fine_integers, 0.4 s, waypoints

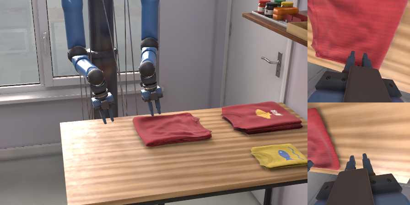R 453 -181 90, 3 22 -98, -12 -97 -22, 25. L 468 60 89, 13 15 -98, -16 -97 -17, 25. Base. Camera 2166 -787 944, -83 41 -39, 44 90 1
45313,-18124,9039,-29139,1862,-255,2500,46836,5955,8906,-29679,2605,-1725,2500,0,0,0

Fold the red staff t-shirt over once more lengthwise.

51140,-16274,8567,-28844,2172,-265,3300,44423,4920,8673,-29419,2605,-1631,3300,-3,-17,-1
